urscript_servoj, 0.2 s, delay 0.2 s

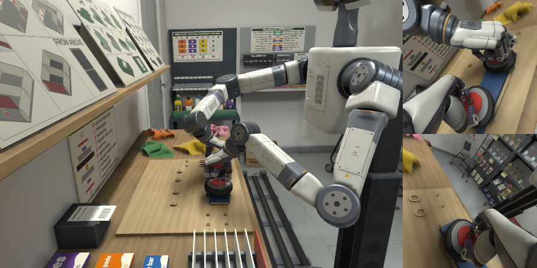R joints 78 14 -100 76 104 -106 -144, 466 -81 70, 0 0 -100, -89 -46 0, 12, tips 17 28 107, 18 66 108, 6 44 74, -10 40 66, -21 39 60. L joints 24 27 -40 119 27 -80 18, 476 67 71, 1 0 -100, -84 55 -1, 12, tips 17 -28 107, 18 -66 107, 6 -44 74, -10 -40 66, -21 -39 60. Torso joints 759. Base. Camera 550 966 522, -2 -96 -29, -100 3 -2
servoj([1.3700, 0.2409, -1.7418, 1.3188, 1.8085, -1.8436, -2.5084]) # right
rq_move(224) # right
set_thumb([0.017, 0.028, 0.107]) # right
set_index([0.018, 0.066, 0.108]) # right
set_middle([0.006, 0.044, 0.074]) # right
set_ring([-0.010, 0.040, 0.066]) # right
set_little([-0.021, 0.039, 0.060]) # right
servoj([0.4166, 0.4685, -0.7058, 2.0721, 0.4797, -1.3945, 0.3170]) # left
rq_move(224) # left
set_thumb([0.017, -0.028, 0.107]) # left
set_index([0.018, -0.066, 0.107]) # left
set_middle([0.006, -0.044, 0.074]) # left
set_ring([-0.010, -0.040, 0.066]) # left
set_little([-0.021, -0.039, 0.060]) # left
set_torso([0.759])
set_base([0.000, 0.000, 0.0000])

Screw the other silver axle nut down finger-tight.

servoj([1.3918, 0.2278, -1.7782, 1.3261, 1.8093, -1.8378, -2.5573]) # right
rq_move(244) # right
set_thumb([0.017, 0.033, 0.106]) # right
set_index([0.018, 0.062, 0.108]) # right
set_ring([-0.010, 0.040, 0.067]) # right
set_little([-0.021, 0.039, 0.059]) # right
servoj([0.4177, 0.4728, -0.7059, 2.0689, 0.4912, -1.3861, 0.3049]) # left
rq_move(245) # left
set_thumb([0.017, -0.034, 0.106]) # left
set_index([0.018, -0.061, 0.108]) # left
set_base([0.000, 0.000, 0.0001])
